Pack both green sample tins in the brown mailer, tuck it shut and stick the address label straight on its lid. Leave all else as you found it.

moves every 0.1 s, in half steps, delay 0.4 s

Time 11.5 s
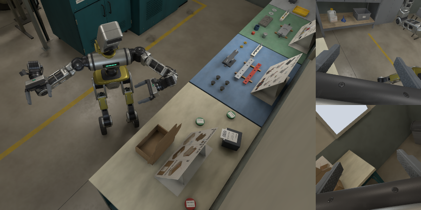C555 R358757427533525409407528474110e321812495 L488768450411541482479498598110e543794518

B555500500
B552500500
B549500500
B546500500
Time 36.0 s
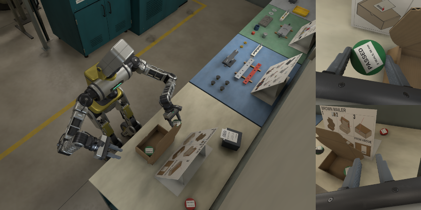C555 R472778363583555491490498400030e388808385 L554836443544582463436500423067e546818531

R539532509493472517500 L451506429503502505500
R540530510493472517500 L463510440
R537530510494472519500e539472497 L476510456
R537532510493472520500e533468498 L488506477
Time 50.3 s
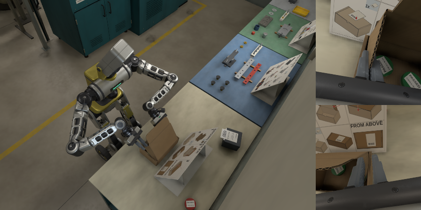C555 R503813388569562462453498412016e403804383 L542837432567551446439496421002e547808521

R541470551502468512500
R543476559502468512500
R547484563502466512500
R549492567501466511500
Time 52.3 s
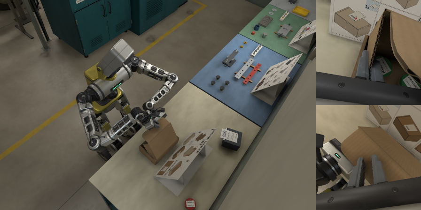C555 R522810426558581514524499403015e433798387 L542837432567549445439495421002e547808521

L500500500500500500500e500498500
hold
hold
hold
L500498500500500500514
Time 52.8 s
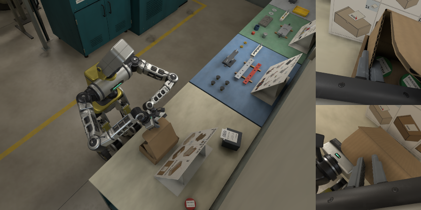C555 R522810427558581514524500403016e434798388 L542837432567549444439494421002e547808522

hold
L498502501503500501500
L485490510507498501500
L468474524506498499500e501468486
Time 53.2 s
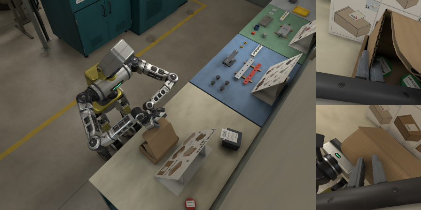C555 R522810427557581514524500403016e434799388 L542837432567548444438494421005e547808522

R502504499500500500500 L458462536e507446492
L459460547e510436502
L493464551502502504500e514434534
L538470545504506507500e519450578
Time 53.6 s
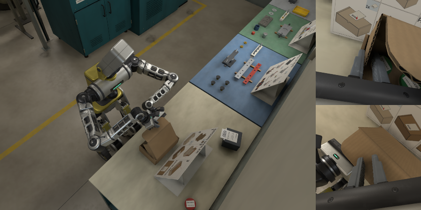C555 R521810427557581515525500403016e434799388 L540835434567550446439496421016e547807521

Re500504500 L561476524505514513500e515468596
L562478496506522520500
L557480474508526523500e501492561
L551482464508526523500
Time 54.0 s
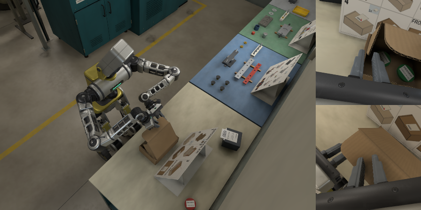C555 R521811427557581515525500403016e434798388 L536827444566551445438496422016e549794523

L543488457506526524500
L535492452505526522500
L525498446505528522500
L518504445505528522500
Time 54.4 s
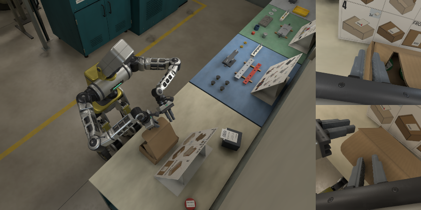C555 R521811427557581515525500403016e434799388 L549822442548563439427490433016e551789541

L508508443505526522500
L499512444508526523500
L490518444508526523500
L483522443505526522500
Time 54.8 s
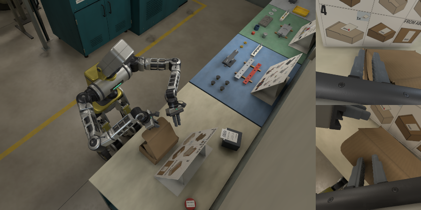C555 R521811427557581515525500403016e434799388 L556820431523572434417479448016e551788539

L475526445505528522500
L466528446507528521500
L456534447507526521500
L448536449507524521500
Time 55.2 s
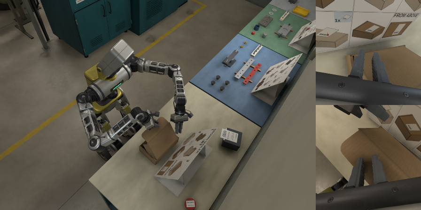C555 R521811427557581515525500403016e434799388 L555824418496577437413466464016e550790526

R500504500500506500500 L450534458505520518500
R499506503500512500500 L459526470503516514500
R498508505500514500500 L475516484502508508500
R497508506500514500500 L492506493
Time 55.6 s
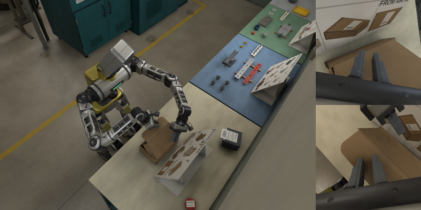C555 R521811427557581515525500403016e434799388 L546830406470577444414452480016e544795508

R497508506500516500500 L502502499500500500500
R499508507500516500500
R498508508500516500500
R497508506500516500500
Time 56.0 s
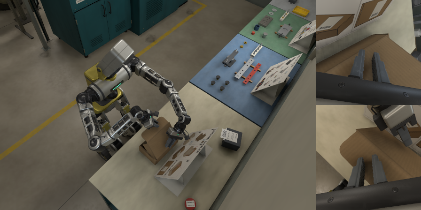C555 R521811428558581510517500401016e434799388 L538835401458575450417445487016e536798496

R498508505499514498500
R497508504499514498500
R497508504500514500500
R497508504500514500500
